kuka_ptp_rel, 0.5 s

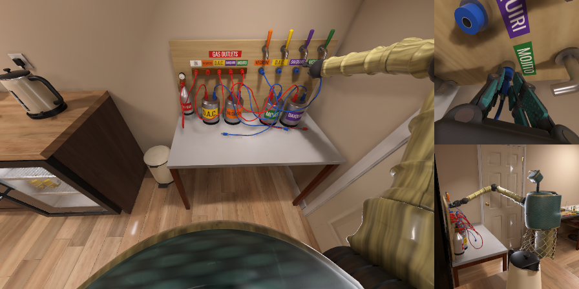R joints 128 44 19 69 42 32 45, 1018 -737 348, 77 -54 -33, -6 -58 81, 19. Torso joints 558. Base. Camera 129 -10 687, 69 -8 -72, -12 -99 0

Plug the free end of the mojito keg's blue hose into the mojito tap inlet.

PTP_REL {A1 -2.52, A2 -1.45, A3 0.72, A4 -3.21, A5 1.05, A6 -1.48, A7 -0.08}
GRIP(0.0)
SET_base({forward -0.1, left 0.0, turn_left -0.07})
